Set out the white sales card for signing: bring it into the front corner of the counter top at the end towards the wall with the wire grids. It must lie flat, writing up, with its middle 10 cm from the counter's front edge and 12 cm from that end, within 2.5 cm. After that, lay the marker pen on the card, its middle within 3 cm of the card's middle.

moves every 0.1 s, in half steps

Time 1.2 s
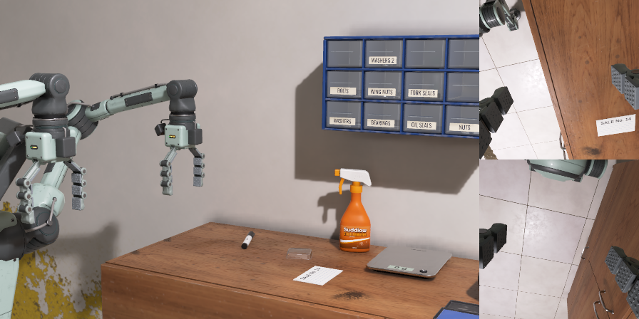C508 R413574573500600500550500587116e359528509 L465580668500600500550500587116e393541708

L500500500500500500460
L516506498500506500460
L543518495500518500460
L571528491500528500500
L590536489500534500500
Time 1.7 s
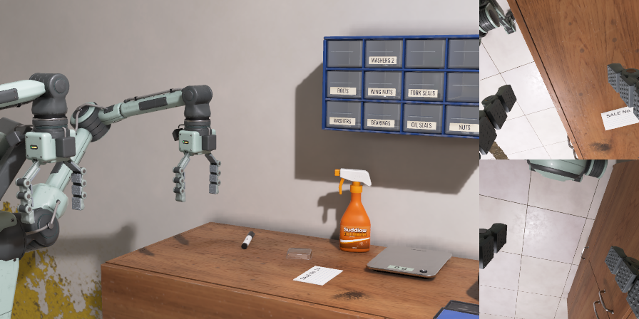C508 R413574573500600500550500587116e359528509 L476584667499600500563500578104e401542707

L596538488499536498460e578510476
L598538490499536498460e574508469
L598538490499536498460e574510464
L598540490499538498460e574512458
L598540488501538497460
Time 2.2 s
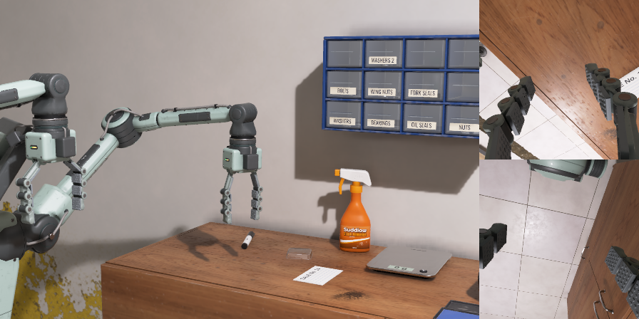C508 R413574573500600500550500587116e359528509 L503595664498600500586502551060e423545697

L600538487501536496460
L598538488499536496460
L598540488499538496460
L598542488499538498500
L598544488501538497500
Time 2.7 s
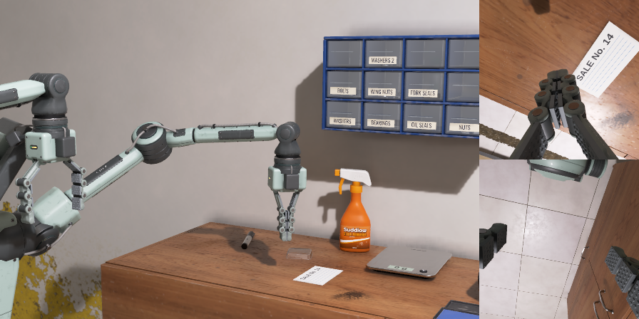C508 R413574573500600500550500587116e359528509 L529607661498600500598502519000e445552680

L585544488501534496500
L565538491499530496500
L540522494499520498500
L519508495501510497500
hold
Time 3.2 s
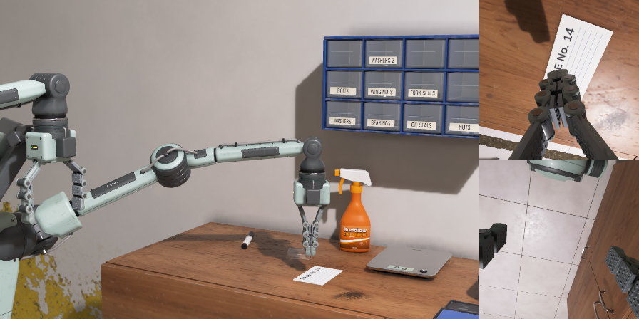C508 R413574573500600500550500587116e359528509 L542614660499600500600501500000e458564664

hold
L502500499
L513512502501500496500
L524524502501500491500
L534540505500500489500
